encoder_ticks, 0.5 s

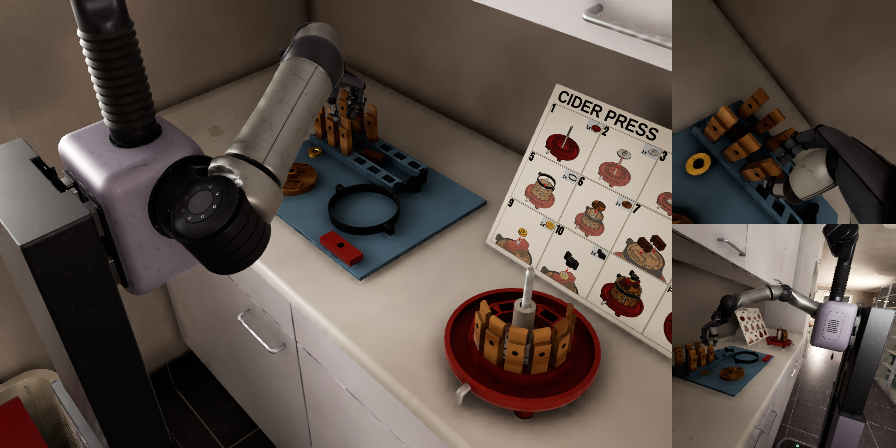R joints 114 -20 50 57 -73 -56 74, 548 198 117, -12 0 -99, 99 -1 -12, 25, tips 12 20 104, 20 58 105, 6 58 106, -8 34 55. Torso joints 841. Base. Camera -232 -820 868, 46 63 -63, 78 -63 -7
3340,1822,2619,2698,1217,1415,2892,25,12,20,104,20,58,105,6,58,106,-8,34,55,841,0,0,2048

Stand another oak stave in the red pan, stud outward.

3289,1823,2619,2696,1159,1426,2927,11,12,28,104,20,52,105,6,49,105,-8,34,55,840,0,0,2048
